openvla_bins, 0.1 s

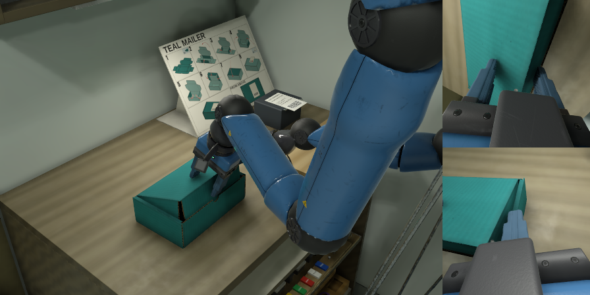R 21 33 1237, -79 29 54, 36 -49 79, 0. L -36 79 1129, -28 67 69, 73 61 -30, 59. Base. Camera 774, -1 -85 -53

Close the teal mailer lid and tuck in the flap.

127 122 125 126 127 127 109 130 130 128 128 128 128 213 128 128 128
